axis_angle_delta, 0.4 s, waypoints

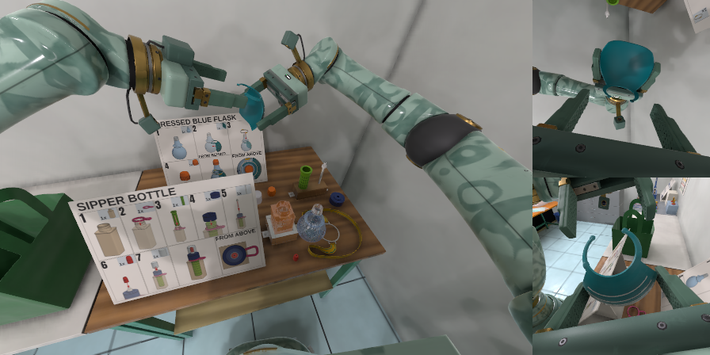R 547 -22 1203, -31 87 -39, 88 42 23, 90. L 513 19 1267, 46 -81 -37, 89 40 23, 85. Base. Camera 144 -9 1385, 70 -8 -71, -12 -99 0

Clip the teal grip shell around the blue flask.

right position: 0.1 0.0 0.2; rotation: 0.15 0.98 0.12 0.5; gripper: 8.0
left position: 0.2 0.0 0.1; rotation: -0.39 -0.16 0.91 0.1
